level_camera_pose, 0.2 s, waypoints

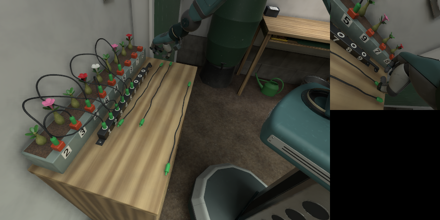R 3 403 736, 2 98 22, -89 -9 45, 7, tips 18 31 106, 18 63 108, 7 44 74. Base. Camera 1335, 4 72 69, 100 -6 0
R501601434502598522411491545007t500500500i500500500m500500500 B500500500

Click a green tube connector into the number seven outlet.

R504606448504599510422497562007t500499500
